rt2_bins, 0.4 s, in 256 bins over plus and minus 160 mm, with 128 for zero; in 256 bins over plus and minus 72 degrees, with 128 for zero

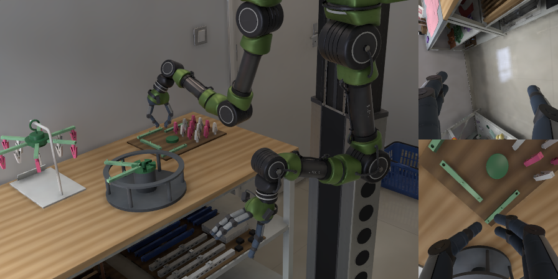R 301 -660 137, -1 5 -100, -93 37 3, 19, tips 0 -19 145, 12 18 147, -12 17 147. L 431 220 124, 71 0 -71, -71 0 -71, 126, tips 0 75 145, 12 -74 147, -12 -74 147. Base. Camera 967 1251 955, -38 -83 -41, -90 44 -5

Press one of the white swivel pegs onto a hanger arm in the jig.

0 69 71 117 129 131 90 216 128 128 128 128 128 128 128 128 128 128 128 128 128 128 128 0 128 128 128 128 128 128 128 128 128 128 128 128
